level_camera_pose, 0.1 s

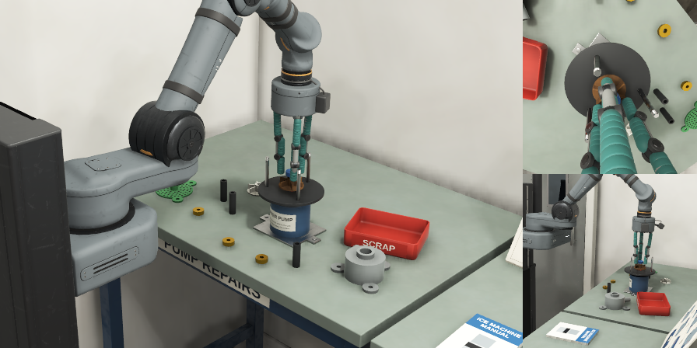R 80 765 1697, -1 100 0, -80 -1 -61, 34. Base. Camera 912, 1 42 91, 100 -2 0
R520691674499600500420499439034 B500500500

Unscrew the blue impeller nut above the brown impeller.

R520691674499600500401499485035
